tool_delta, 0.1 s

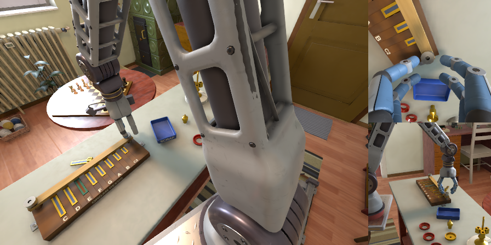R -210 424 391, 4 100 1, -48 1 88, 35, tips 18 -25 146, 18 26 147, -18 25 146, -18 -25 146. Base. Camera 514, 0 71 71, 100 0 0

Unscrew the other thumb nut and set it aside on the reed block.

R498495501501505506499t500500500i500500500m500500500r500501500 B500500500
